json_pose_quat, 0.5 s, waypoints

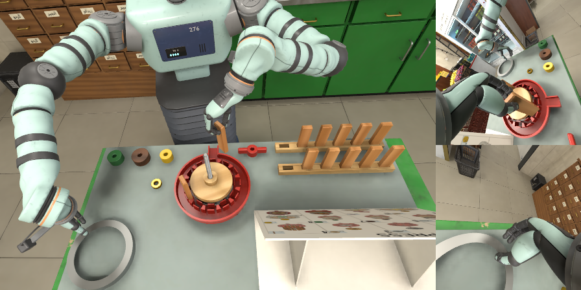R 611 -346 59, 24 17 -96, -78 -55 -29, 31, tips 13 17 105, 20 61 105, 6 61 105. L 485 52 211, -1 1 -100, -44 90 1, 8, tips 13 -28 104, 20 -50 105, 5 -49 105. Base. Camera 892 25 686, -60 2 -80, 15 98 -8
{"right": {"position": [0.611, -0.346, 0.059], "rotation": [0.130, -0.878, 0.457, -0.067], "gripper": 0.031, "thumb": [0.013, 0.017, 0.105], "index": [0.020, 0.061, 0.105], "middle": [0.006, 0.061, 0.105]}, "left": {"position": [0.485, 0.052, 0.211], "rotation": [0.002, 0.225, -0.974, -0.003], "gripper": 0.008, "thumb": [0.013, -0.028, 0.104], "index": [0.020, -0.050, 0.105], "middle": [0.005, -0.049, 0.105]}, "base": [0.000, 0.000, 0.000]}

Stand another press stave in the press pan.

{"right": {"position": [0.612, -0.347, 0.059], "rotation": [0.131, -0.878, 0.457, -0.067]}, "left": {"position": [0.536, -0.049, 0.209], "rotation": [0.003, -0.049, -0.999, 0.000], "gripper": 0.000, "thumb": [0.014, -0.035, 0.102], "index": [0.019, -0.046, 0.104], "middle": [0.005, -0.045, 0.104]}}
